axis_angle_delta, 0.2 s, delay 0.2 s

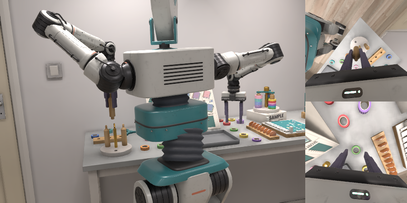R 306 -561 60, -1 0 -100, -80 -60 0, 66. L 328 153 246, 0 0 -100, 83 56 0, 26. Base. Camera -980 578 509, 88 -43 -19, -45 -89 -5

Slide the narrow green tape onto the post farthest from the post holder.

right position: 0.0 0.0 0.0
left position: -0.3 -0.1 -2.3; rotation: 0.00 0.00 1.00 3.0; gripper: 1.4
base: 0.0 0.0 0.0
